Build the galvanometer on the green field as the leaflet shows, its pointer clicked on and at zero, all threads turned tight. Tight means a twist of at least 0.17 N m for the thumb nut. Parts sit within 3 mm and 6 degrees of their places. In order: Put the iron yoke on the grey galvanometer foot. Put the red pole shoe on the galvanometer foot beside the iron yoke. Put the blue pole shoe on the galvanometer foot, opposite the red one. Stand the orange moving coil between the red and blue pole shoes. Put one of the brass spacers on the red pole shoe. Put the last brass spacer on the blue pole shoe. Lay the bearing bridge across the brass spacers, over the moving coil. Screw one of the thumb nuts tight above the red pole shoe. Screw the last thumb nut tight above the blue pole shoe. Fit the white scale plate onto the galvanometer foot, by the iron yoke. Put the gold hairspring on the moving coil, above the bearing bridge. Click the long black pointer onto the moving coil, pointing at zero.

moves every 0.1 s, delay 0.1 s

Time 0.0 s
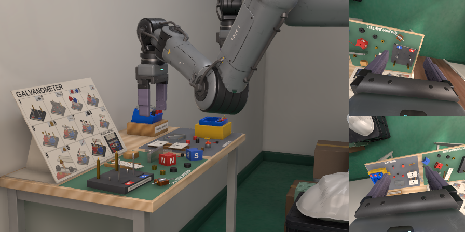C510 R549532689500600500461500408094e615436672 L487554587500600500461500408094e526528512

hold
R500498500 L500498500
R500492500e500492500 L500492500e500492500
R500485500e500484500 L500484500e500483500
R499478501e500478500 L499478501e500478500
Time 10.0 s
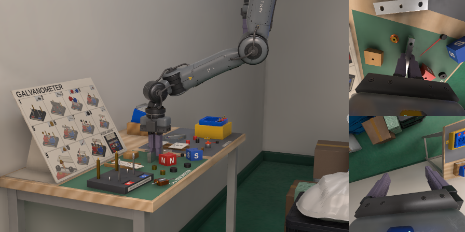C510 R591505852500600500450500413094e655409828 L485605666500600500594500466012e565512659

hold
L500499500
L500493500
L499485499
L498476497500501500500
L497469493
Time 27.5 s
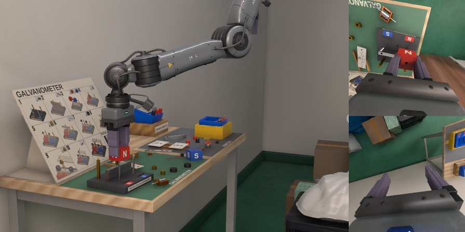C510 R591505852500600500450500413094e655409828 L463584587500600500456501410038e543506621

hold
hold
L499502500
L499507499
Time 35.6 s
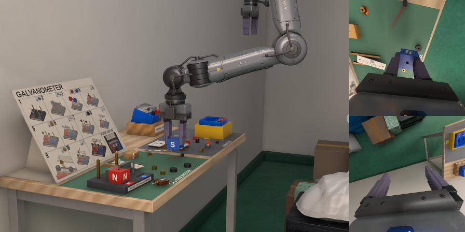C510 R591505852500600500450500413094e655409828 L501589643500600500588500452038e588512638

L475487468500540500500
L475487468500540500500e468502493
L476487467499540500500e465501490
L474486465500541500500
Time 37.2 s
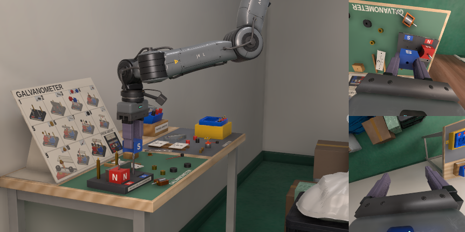C510 R591505852500600500450500413094e655409828 L472582604500600500452500412038e551508618

L500501499500501500500
L500504499
L500505499
L500504500
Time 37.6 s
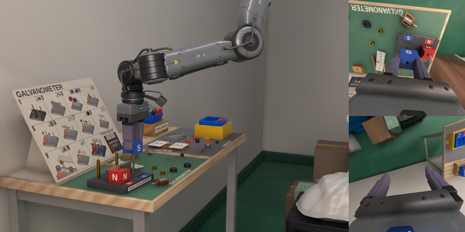C510 R591505852500600500450500413094e655409828 L472583604500600500451500413038e551508617

hold
hold
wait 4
L498498500
hold
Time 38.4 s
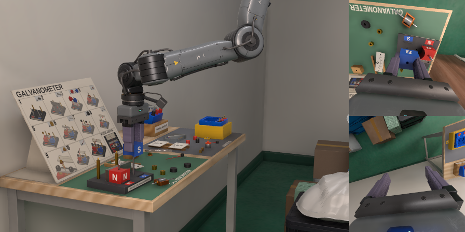C510 R591505852500600500450500413094e655409828 L472584604500600500451500413038e551508617

hold
L499502500
L499507500
L499512501
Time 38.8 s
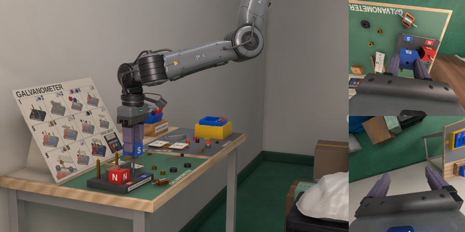C510 R591505852500600500450500413094e655409828 L472585604500600500451500413038e551508616

L499515500
L498516500
L499517501
L499518501500500500500
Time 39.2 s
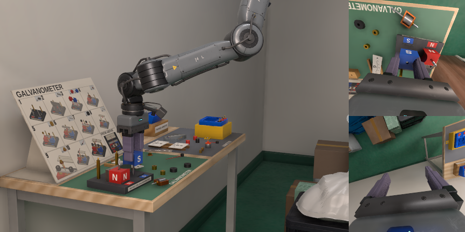C510 R591505852500600500450500413094e655409828 L472591603500600500451500413038e550507614

L499525501
L499499501500500500500
hold
L500494501500501500500
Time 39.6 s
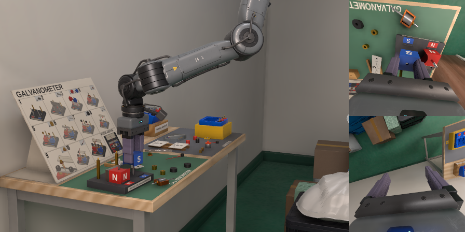C510 R591505852500600500450500413094e655409828 L472592603499600501451500413039e550506613

hold
L498496500
L498499500499499500500
L499498499499499499500
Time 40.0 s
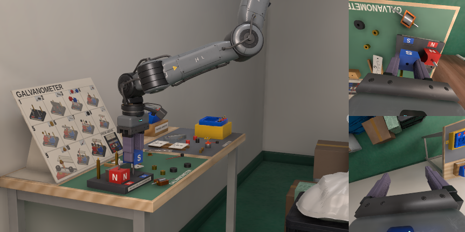C510 R591505852500600500450500413094e655409828 L472592604499600501450500413038e550507613

L499499499499499499500
L499500499
L500501499
L500502500
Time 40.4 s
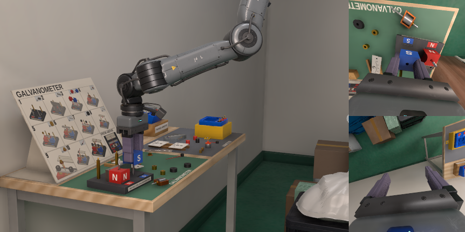C510 R591505852500600500450500413094e655409828 L472592603501600499452500413038e550506613

L500503500
L500503500
L500503500
hold
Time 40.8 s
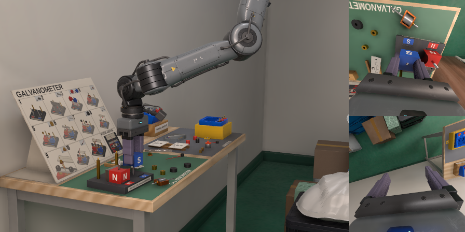C510 R591505852500600500450500413094e655409828 L472593603501600499452500413038e550506613

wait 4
L500499499
hold
hold
L500499500
hold
hold
L500502500
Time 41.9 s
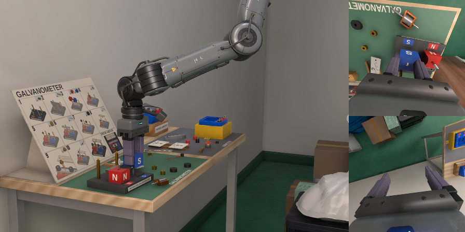C510 R591505852500600500450500413094e655409828 L472594603501600499452500413038e550506613

L499506500
L499509500
L499510500
L499509500
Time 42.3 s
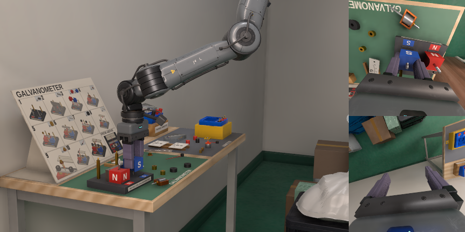C510 R591505852500600500450500413094e655409828 L472597603501600499451500413038e549506612

L499507500
L499504499
L499502500
L500502500
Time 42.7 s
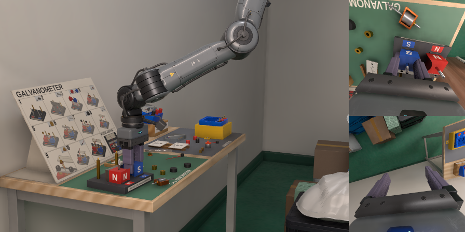C510 R591505852500600500450500413094e655409828 L472600603501600499452500413038e547505612

hold
L500501500
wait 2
L500502500500500500510
L500502500500500500506
hold
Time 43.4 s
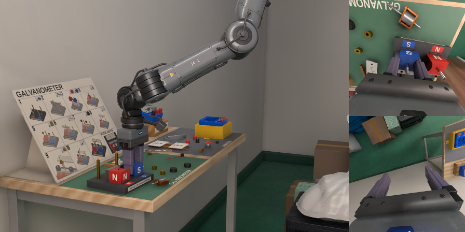C510 R591505852500600500450500413094e655409828 L472601603501600500451500413038e547505612

hold
L500497500
L500488500
L500480500
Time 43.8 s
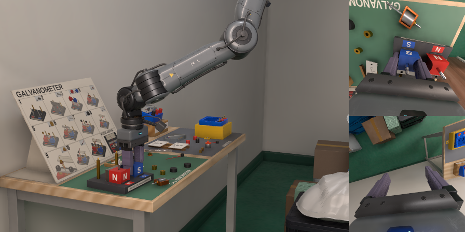C510 R591505852500600500450500413094e655409828 L472601603500600500451500413044e547505612

L501475500
L501471500499502501500
L504469499497508502500
L509474498495517504480
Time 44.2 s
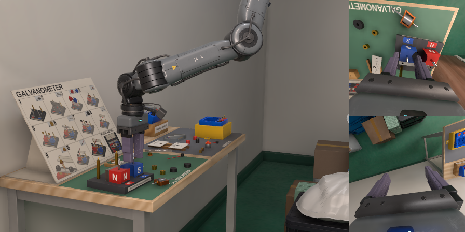C510 R591505852500600500450500413094e655409828 L472590604499600499450499413044e551507613

L515487496491528507500
L521499496488535508500
L522505497485537506500
L519506499484537505500
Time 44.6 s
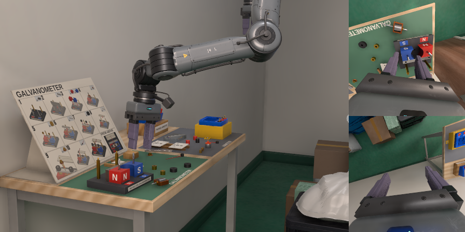C510 R591505852500600500450500413094e655409828 L478583602488599488423483439040e565505603

L517506499483537504500
L518507498482536503500
L517507498480535502500
L517507498478534501500
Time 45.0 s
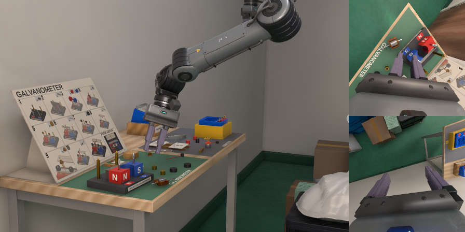C510 R591505852500600500450500413094e655409828 L486586602472592474405469496024e568488580

L518507497477532500500e469478489
L518508497476530498500e480495502
L518512498475528497500e488511511
L513514498476525497500e492519517
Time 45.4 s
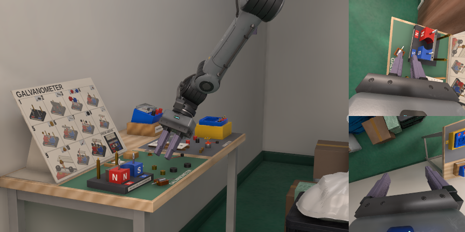C510 R591505852500600500450500413094e655408828 L494589600456581461416479551024e556478574

L508514498482518497500e493518517
L501511499489510499500e494513514
L499506500495504500500
hold
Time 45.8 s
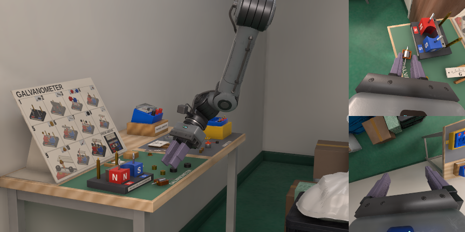C510 R591505852500600500450500413094e655409828 L497595600447571454434500575024e552485581

hold
hold
L501505500501500500500
L501511501502501501500
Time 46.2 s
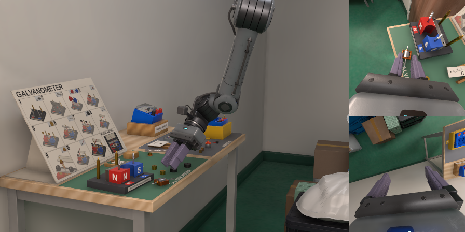C510 R591505852500600500450500413094e655409828 L497595600447571453434500575024e552486581

L501517501502501502500
L501521501502500501500
L500519501
L499513500500500500476
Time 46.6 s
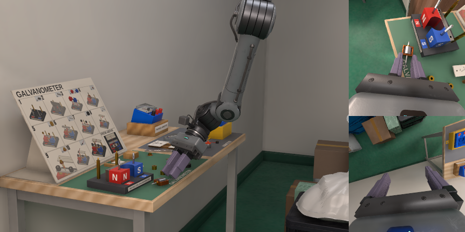C510 R591505852500600500450500413094e655409828 L498603600445571456435497576024e554490585

L500506500
L501502500
hold
hold
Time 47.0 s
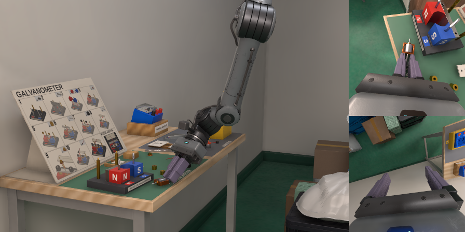C510 R591505852500600500450500413094e655409828 L497606600445571455435498576013e555492587

hold
L500499500501500501500
L499493500503498502500
L498486500506496503500
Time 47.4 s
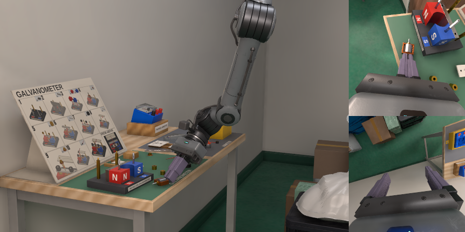C510 R591505852500600500450500413094e655409828 L497605600445571456435496576003e555492587

L495481499513492507500
L491478499522487511500
L488477499528483512500
L484478498530482512500
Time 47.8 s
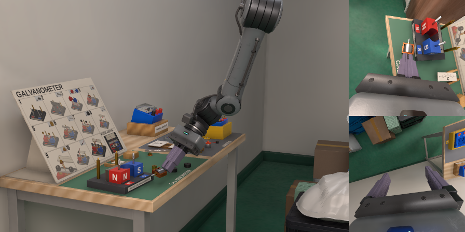C510 R591505852500600500450500413094e655409828 L495597600442574466426470560003e557486580

L483481498531481511500
L484483498532480509500
L484484498533480507500
L484485497533480506500
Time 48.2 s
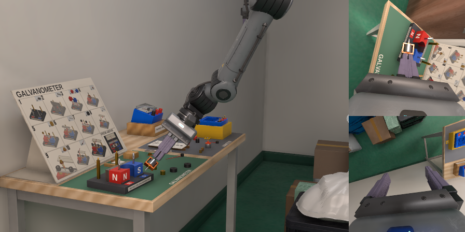C510 R591505852500600500450500413094e655409828 L488589599438577484422440514003e562476572

L483485497533480504500
L483485498533480502500
L483485498533480500500
L483486497533480498500
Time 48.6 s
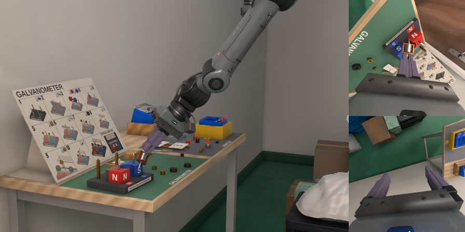C510 R591505852500600500450500413094e655409828 L480582598436576504429442460003e566471568

L481485496533481496500
L480485496533481495500
L480491496531482493500
L482498496527485493500
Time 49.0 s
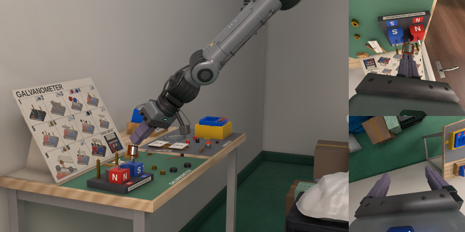C510 R591505852500600500450500413094e655409828 L472576596436573523445477420003e568470567

L488504498518490495500
L496509499508495498500
L500507500503498499500
L500502500
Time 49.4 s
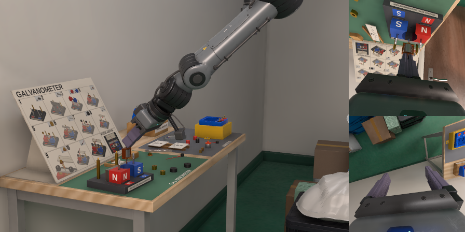C510 R591505852500600500450500413094e655409828 L468578595437571532455500411003e566476570

hold
hold
L501502500
L501504500
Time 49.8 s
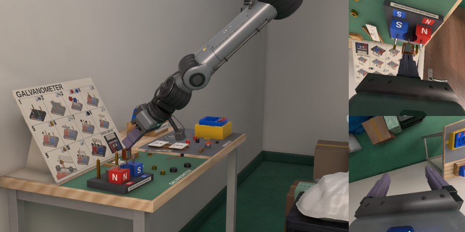C510 R591505852500600500450500413094e655409828 L468578595437571532455500411003e566476571

L500507501
L500508501
L500511500
L500513499
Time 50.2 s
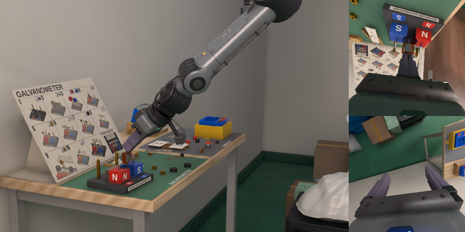C510 R591505852500600500450500413094e655409828 L468582595437571532455500411003e566478572

L500512500
L500509500
L500507500
L500506500
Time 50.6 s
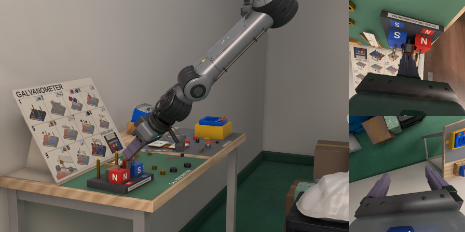C510 R591505852500600500450500413094e655409828 L468587595437571532455500411003e564481575

L500505500
L500504499
L500503500
hold
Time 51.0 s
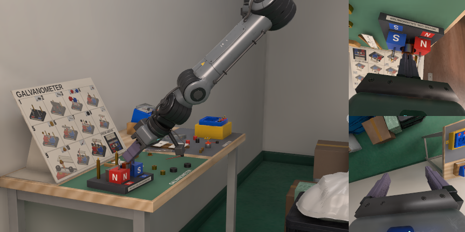C510 R591505852500600500450500413094e655409828 L468589595437571532455500411003e563483576

L501500500
hold
L501500500500500500500
L501503500
L501506500
L501507500
